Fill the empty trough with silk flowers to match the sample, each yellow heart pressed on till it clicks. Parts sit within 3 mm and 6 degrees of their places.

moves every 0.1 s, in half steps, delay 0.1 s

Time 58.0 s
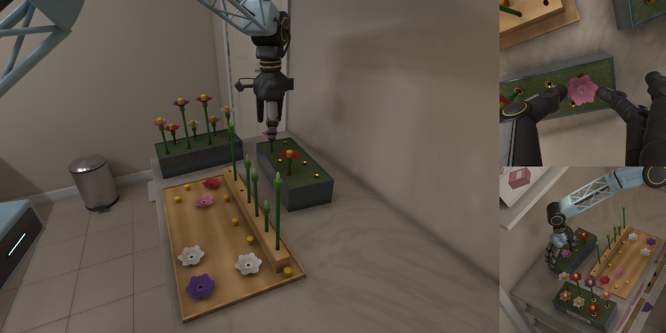C530 R516582443500600501502499600045t500464675i530600674m500532678r470600674e460478347

Rt500501500
hold
Rt500499500m500501499
Rt500495500m500505499
Rt500494500m500506499
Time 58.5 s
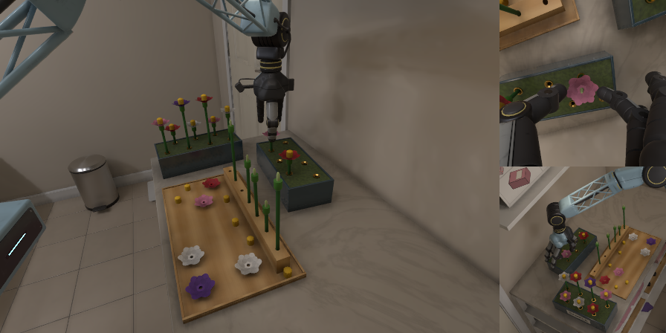C530 R516582443500600501502499600048t500462675i530600674m500534678r470600674e460478347

Rt500496500i500502499r500502499
R498496499i500513492m500503500r500513492
R498482499i500516490m500502501r500516490
R498466499i500516489r500518488e499492489
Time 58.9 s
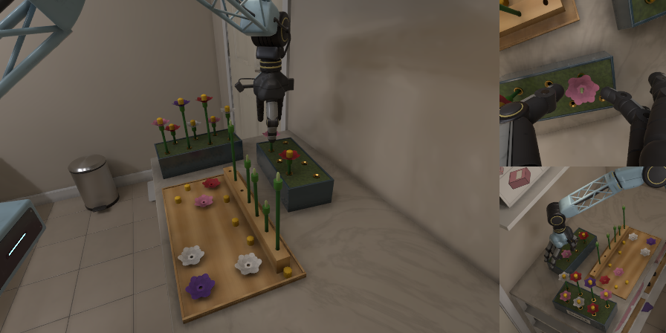C530 R516581443500600501501499600057t500459675i530611668m500539677r470610668e459477347

R491448495500496500500i500512491r500512491e492480483
R479440488500488500500i500508493r500508493
R460440478500476500500i500505496
R448446471500468500500t500501501i500503497m500498500r500503497
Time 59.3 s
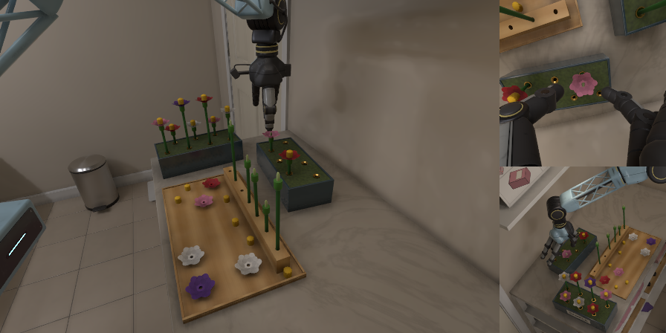C530 R511569440500600501492499600058t500459675i530623658m500540678r470623658e456470342

R441448467500464500500t500505501m500495500
R439448466499462502500t500508500m500492500
R436450467499462502500t500510500m500490500
R437454467499462502500t500511500m500489500
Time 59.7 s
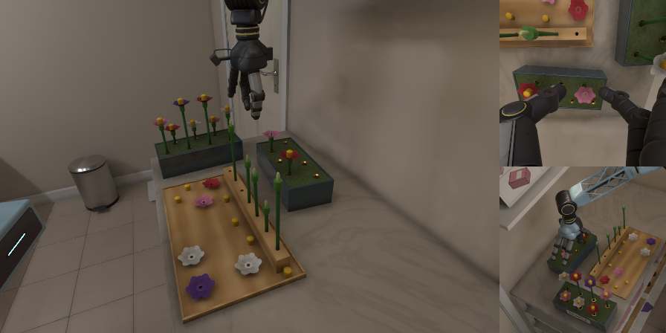C530 R498558433500600502465498594044t500465676i530620661m500532678r470624657e449458332

R434460469500464500500t500510497i500504497m500486496r500498502
R432468468500464500500t500501500i500505495m500499500r500501500
R430478468500462500500t500501501m500500501
R433486466502462501500t500507498i500501499m500489497r500499501e471468454
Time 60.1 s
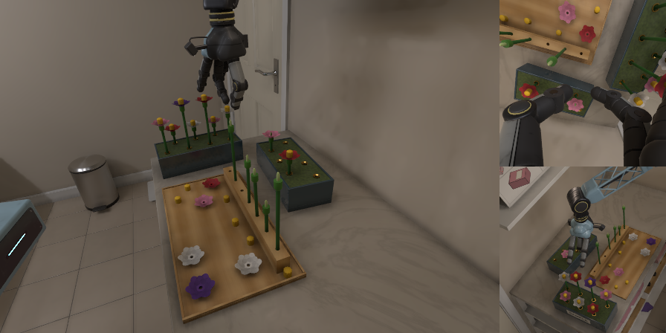C530 R483551426501600502440499580030t500471675i530623658m500525678r470625657e440448322

R435500465502464501500t500521493i500494505m500469487r500494505e477474458
R440516462500464500500t500500501i500501499m500501500r500500499
R446536462500462500500m500513505r500502498
R455556462500464500500m500518507
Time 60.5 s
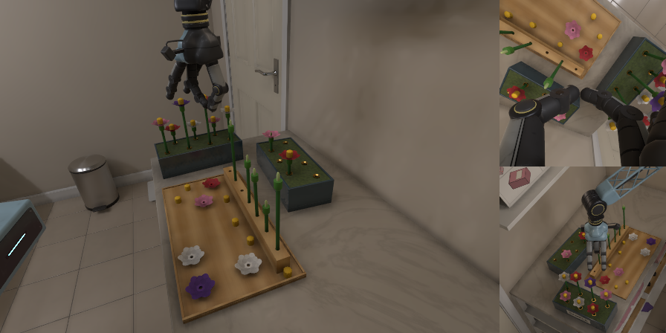C530 R470554419501600504420499560015t500478675i530623658m500517676r470623658e435443314

R460576466499464502500t500495501
R460588474499466502500
R463596485499468502500
R462598495499472502500
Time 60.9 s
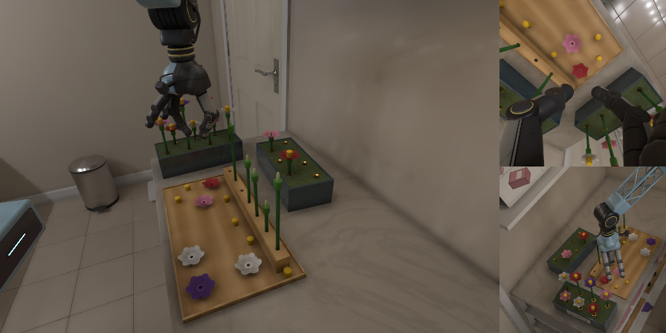C530 R461573413499600503407498537027t500473676i530625657m500524678r470625657e440446313

R461598506498474501500
R461594512498476501500
R465584513498480501500
R470572510499484502500
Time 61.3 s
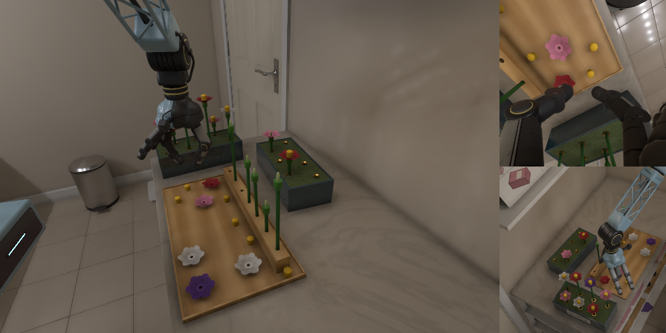C530 R453593415498600501402498520028t500473676i530625657m500524678r470625657e448454322

R477552506500488500500e524530526
R486534504500492500500e516522517
R493516502500496500500
hold
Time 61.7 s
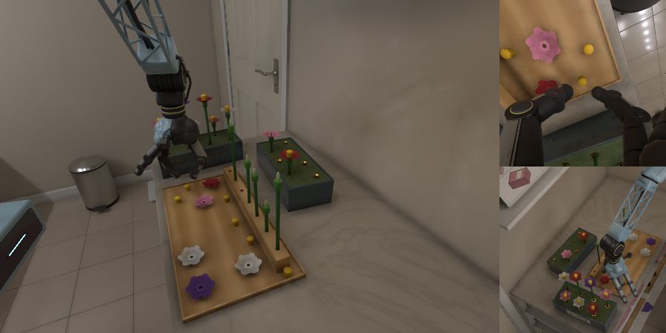C530 R450602416497600500401497513028t500473676i530625657m500524678r470625657e452459327

hold
hold
R502510499
R502522499
R500532500
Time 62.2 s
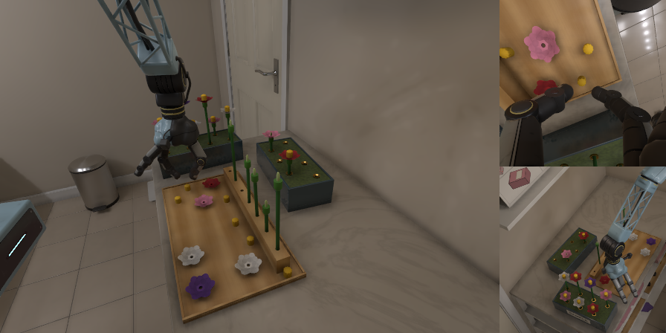C530 R450603416498600500401498513028t500473676i530625657m500524678r470625657e452460328

R500534500
R500530500
R501522498t500502500m500498500
R498512499t500505500m500495500
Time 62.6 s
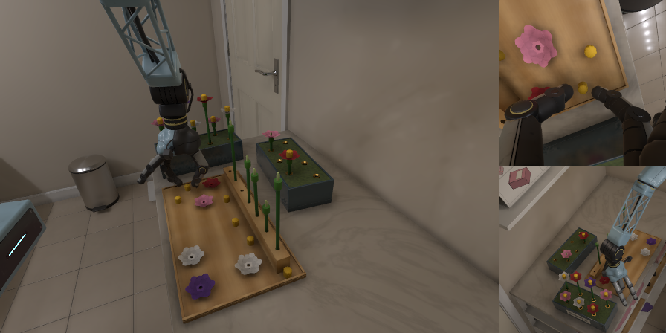C530 R450610416497600500401497513028t500473676i530625657m500524678r470625657e454463331

R500506500t500508500
Rt500505500m500495500
Rt500505500m500495500
Rt500505500m500495500
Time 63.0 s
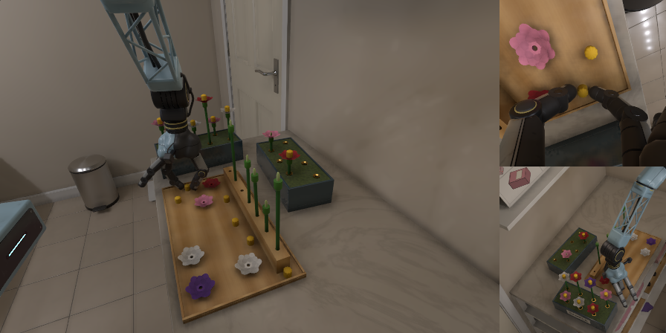C530 R450611416497600500401497513016t500479676i530625657m500519678r470625657e455463331

Rt500503499i500499501m500496498r500499501
R500496500t500505498i500496504m500491496r500495505
R500482500t500508496i500493506m500486494r500493506
R501462498i500492506r500493506
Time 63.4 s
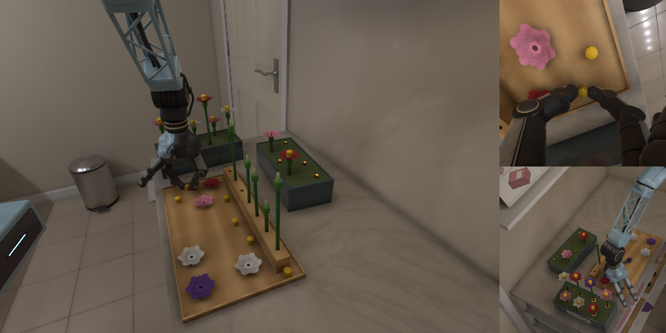C530 R450611416497600500401497513012t500481676i530623659m500516677r470622659e454462331

R506438493500504500500t500509497i500492506r500492506
R513420489500508500500i500492506m500487495r500492506
R520406487502512501500i500492505r500492506
R527400487502516501500i500492505r500492505
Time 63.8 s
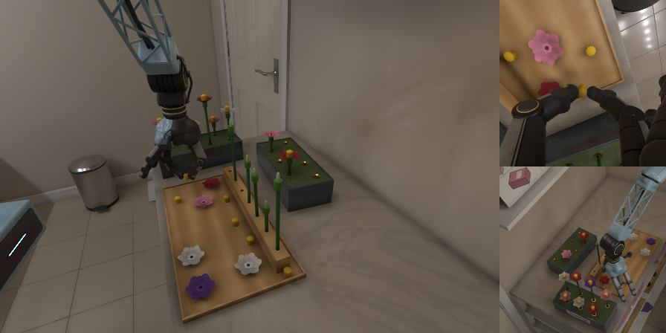C530 R452596415498600501401498517011t500482675i530612666m500516677r470613667e448454322

R534396491500520500500i500492505r500492505
R540398497499524502500i500492505
R546404505499530502500i500492505r500494503e476476474
R551410512500536500500i500492504e480484488
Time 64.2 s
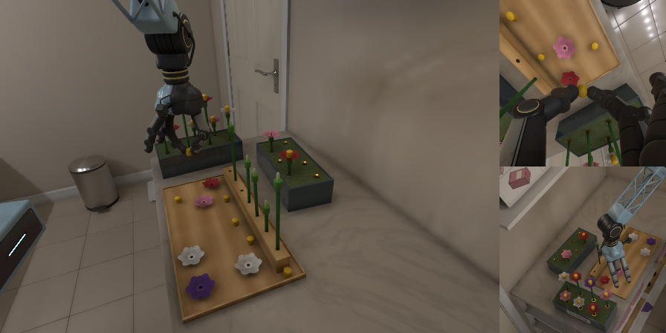C530 R459574413498600502406497533011t500482676i530602673m500516677r470604672e440446313

R552420521498538499500r500496502
R551434525498538501500r500496502
R553448525500538500500
R551458525500538500500i500498501r500497501
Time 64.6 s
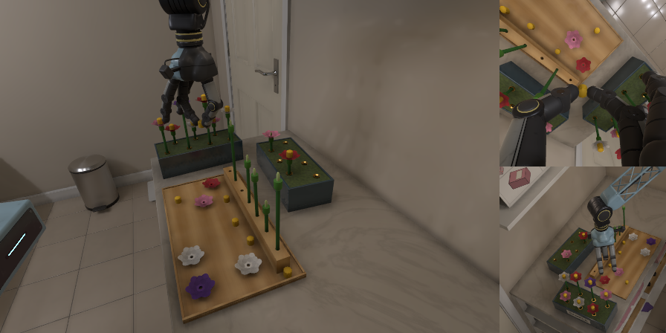C530 R471558417498600502418497558011t500482676i530596676m500516677r470598675e438445314

R547470524500538500500
R549482526500538500500r500498501
R549494526500538500500
R549504526498538499500
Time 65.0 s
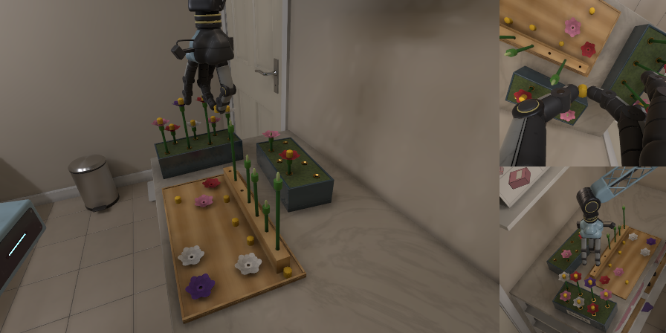C530 R481552423498600503438497579011t500482676i530595676m500516677r470596676e441448320

R547512526499538498500
R544516527501538498500
R544520527501538498500
R546526528500538500500
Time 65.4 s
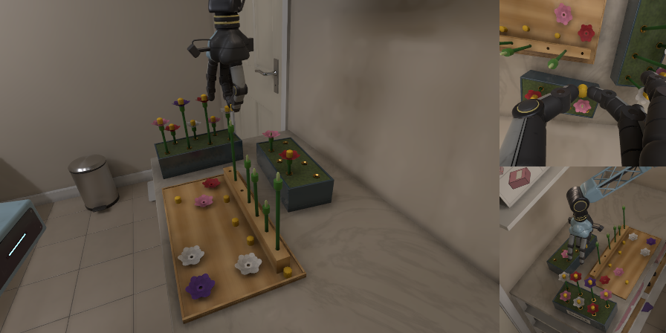C530 R491555429499600502463498593011t500482676i530595676m500516677r470595676e445454328

R546532528500536500500
R544534527502536499500
R546536528502538499500
R546540528501538498500
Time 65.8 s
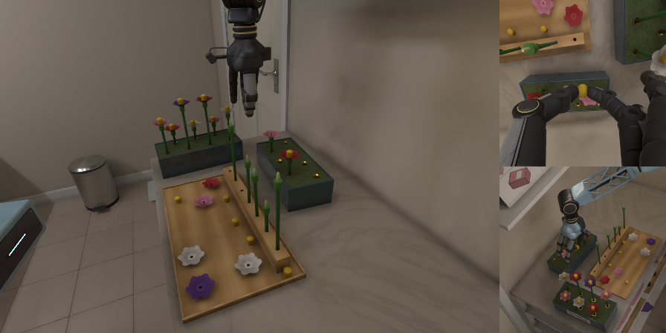C530 R501562435500600503491497600011t500482676i530594676m500516677r470595676e450461336

R549544524501538498500
R548540522501536498500
R543534518500532500500
R535528514500528500500
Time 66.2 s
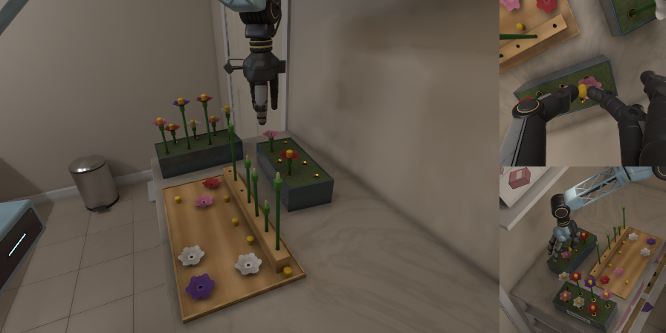C530 R512570440500600502519498598011t500482676i530594676m500516677r470595676e454470344

R526520510502520499500
R517510505502512499500
R508504500500506500500
R502502501
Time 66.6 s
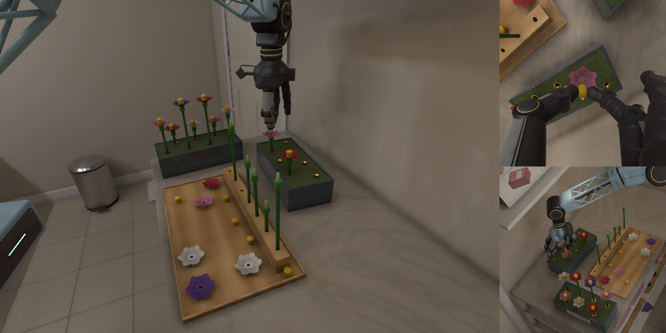C530 R517574442500600503532497595011t500482676i530594676m500516677r470595676e456473347

R500500500501500498500
hold
hold
R494506500
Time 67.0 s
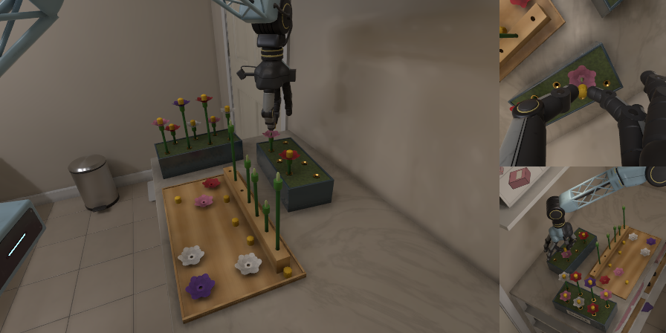C530 R517575442501600502533497594011t500482676i530594676m500516677r470595676e456473347

R489514501
R491514502
R498510499
R501508498
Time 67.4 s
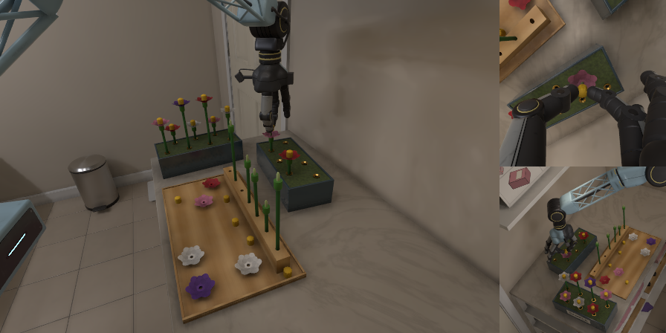C530 R516577442501600502533497595011t500482676i530594676m500516677r470595676e456473347

R500510500t500507497m500490497e509508496
R500512500t500502499m500497499e509508496
R501510498t500501500m500499500
R498506499t500501500m500499500
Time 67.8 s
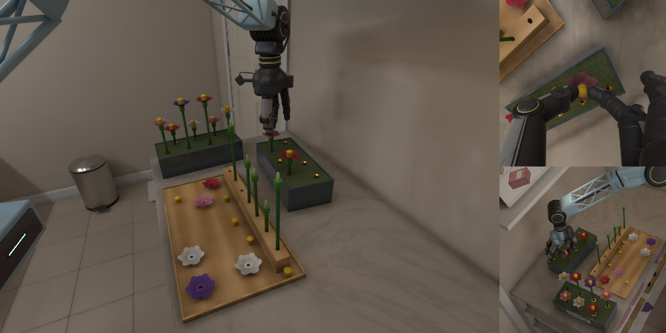C530 R516579442501600502533497594012t500482676i530594676m500517678r470595676e457474347

Rt500501500
hold
Rm500498499
hold
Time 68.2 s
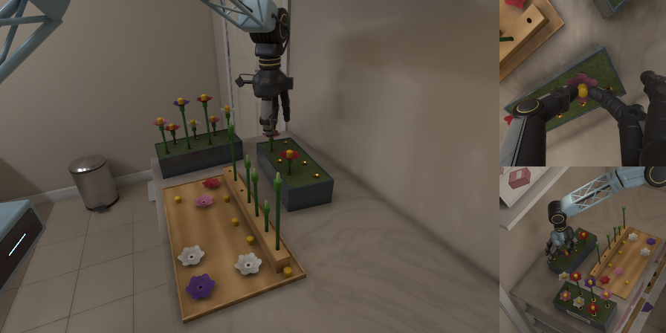C530 R516580442501600502533497594013t500481676i530594676m500517678r470595676e457474347

hold
Rm500497498
hold
Rt500498499m500501499
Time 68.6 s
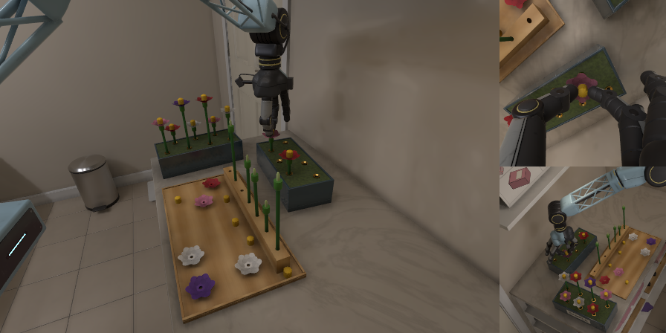C530 R516580442501600502533497594013t500481676i530594676m500517677r470595676e457475347

Rt500496499m500503499
Rt500495499m500503500
Ri500502499m500503500r500502499
R500488500t500498500i500504498r500504498
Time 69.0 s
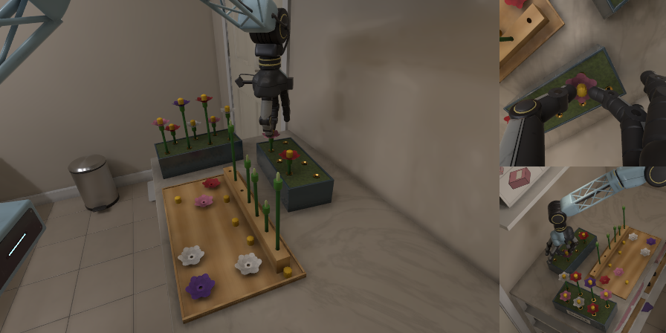C530 R516580442501600502533497594019t500478675i530595676m500519677r470595676e457475347

R500472500t500497501i500511494m500503502r500511494
R504468499t500502501i500529481m500498501r500528481
R509478496t500503501m500497501
R511490497t500504500m500495500
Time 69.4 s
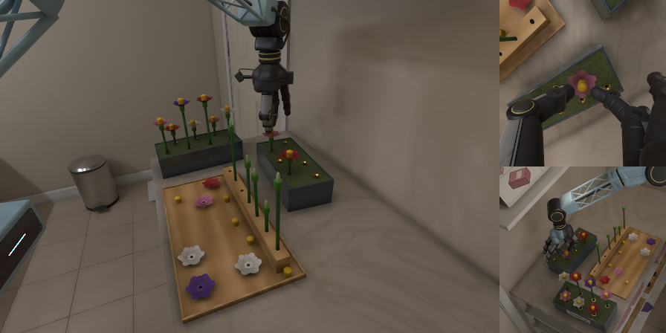C530 R516575442501600503533497595021t500476676i530615665m500521678r470615665e456473346

Rt500505500m500495500
Rt500505500m500495500
Rt500505500m500495500
Rt500505500m500495500
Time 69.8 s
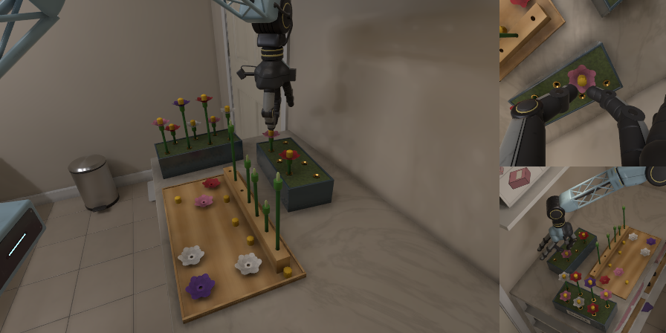C530 R517574442501600503533497594010t500482676i530625657m500515678r470624657e456473346

Rt500505500m500495500
Rt500505500m500495500
R496504501t500505500m500495500
R491512504t500502500m500499500
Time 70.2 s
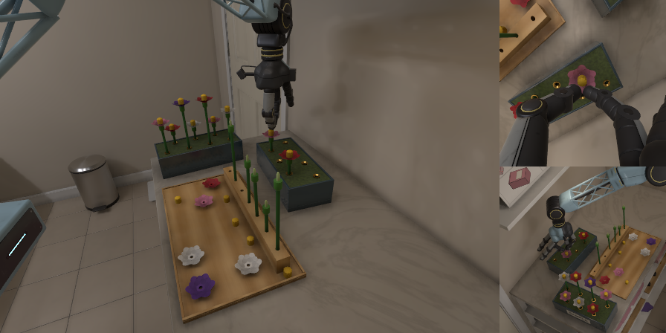C530 R517574442501600503533497594000t500487676i530625657m500509678r470624657e456473346

R490516506t500514494i500497502m500479489r500497503
R495516503t500517492i500493506m500474486r500493506
R500518500t500518491i500493506m500472485r500493506
R502524499t500515493i500492506m500475487r500492506
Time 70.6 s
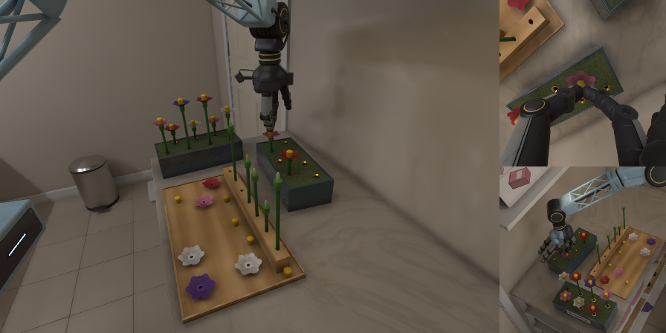C530 R516577443501600503533497594000t500490675i530620661m500507678r470620661e456474347

R502536499t500516492i500492506m500474486r500492506
R501546498t500516492i500492506m500472485r500492506
R501552498t500514493i500492505m500474486r500492505
R501556498t500511496i500493504m500479491r500492505
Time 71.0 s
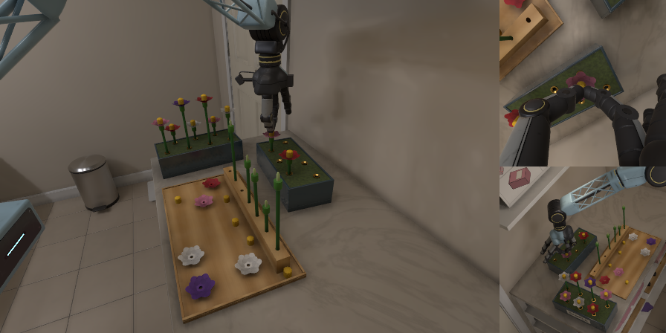C530 R516578443502600503533496594000t500491674i530611668m500509677r470611668e457474348

R501558498t500507498i500497502m500484494r500495503
Rt500503500m500490498r500499500
Ri500504497m500491498r500505497
Ri500506496r500508495
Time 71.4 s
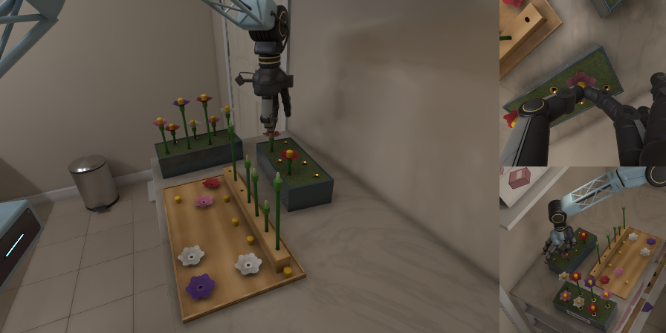C530 R516579443502600504533496594000t500491674i530607670m500509677r470606670e457474347

Ri500507495r500508495
R501546498
R499530498
R499518498i500502498r500502498
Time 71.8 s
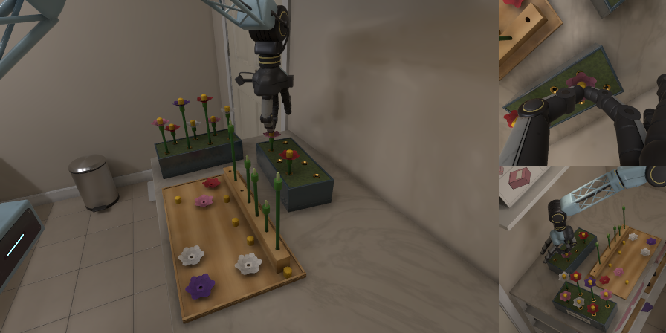C530 R516579443502600503533496594000t500491674i530614666m500509677r470614666e456474347

R499510498
R501504498t500503500
R501502498
R501498498i500501500r500501500
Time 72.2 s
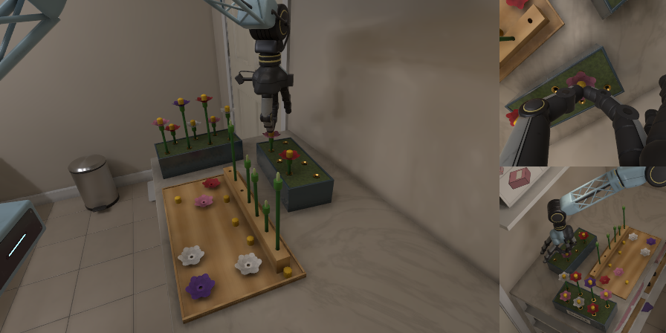C530 R516578442501600503533497594000t500490675i530615664m500508678r470615664e456474347

R500492500
R500488500t500502499i500501499m500494498r500501499
R500486500t500495500i500504497m500504499r500504497
R501488498t500487500i500508494m500513500r500508494
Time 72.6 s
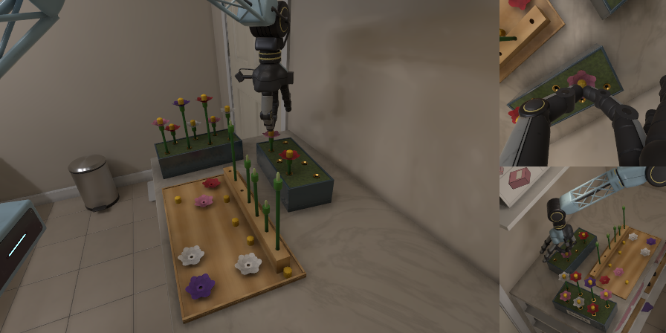C530 R516576442501600502533497595000t500488676i530617663m500509678r470617663e456473347

Rt500486500i500508494m500515500r500508494
R500500500
hold
hold
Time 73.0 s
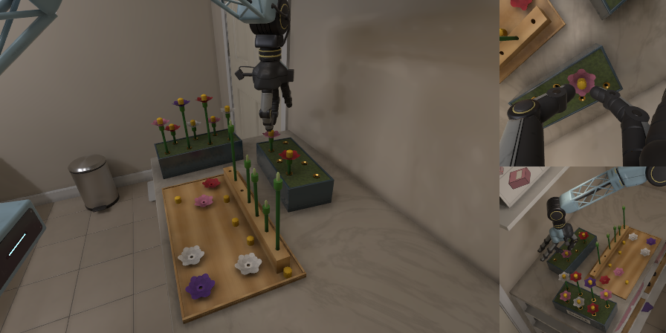C530 R516575442501600502533497594025t500475676i530624658m500523678r470624657e456473347

R499490496
R501474490500502500500
R501470469500510500500
R502480440500518500500
